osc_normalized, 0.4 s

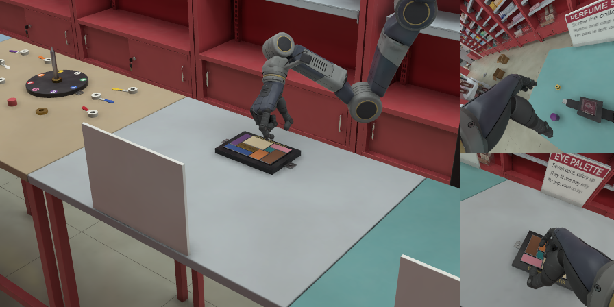R 380 -449 875, 7 37 -93, 98 -19 0, 31, tips 16 15 109, 16 79 110, 7 43 70, -10 41 60, -22 40 55. L 539 329 1088, 3 0 -100, -81 -58 -2, 96, tips 15 12 123, 21 -106 124, 4 -106 125, -13 -107 122, -28 -104 102. Base. Camera 1800 213 1695, -76 -43 -49, -49 87 -2

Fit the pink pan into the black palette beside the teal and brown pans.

[-0.102, -0.227, 0.399, 0.000, 0.000, 0.000, 0.31, 0.000, 0.000, 0.000, 0.000, 0.000, 0.000, -0.006, 0.001, 0.012, 0.000, 0.001, 0.007, -0.003, 0.003, 0.007, 0.000, 0.000, 0.000, 0.000, 0.000, 0.000, -1.00, 0.000, 0.000, 0.000, 0.000, 0.000, 0.000, 0.000, 0.000, 0.000, 0.000, 0.000, 0.000, 0.000, 0.000, 0.000, 0.000, 0.000, 0.000]
